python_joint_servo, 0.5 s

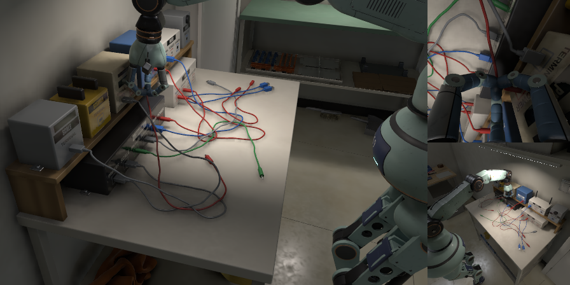R joints -9 62 39 -3 67 18, 708 100 136, 12 -2 -99, 98 -15 12, 0, tips 0 -10 133, 5 1 133, -8 0 132. Torso joints 307. Base. Camera 332 929 565, 18 -82 -54, -97 -25 4
arm.servo_j([-0.152, 1.081, 0.680, -0.057, 1.178, 0.322])
arm.gripper.move(0.000)
arm.move_thumb(0.000, -0.010, 0.133)
arm.move_index(0.005, 0.001, 0.133)
arm.move_middle(-0.008, 0.000, 0.132)
torso.move(0.307)
base.move(0.000, 0.000, 0.000)

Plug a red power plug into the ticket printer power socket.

arm.servo_j([-0.152, 1.057, 0.726, -0.057, 1.151, 0.320])
arm.gripper.move(0.015)
arm.move_thumb(0.000, 0.007, 0.119)
arm.move_index(-0.014, -0.008, 0.111)
arm.move_middle(0.013, -0.008, 0.112)
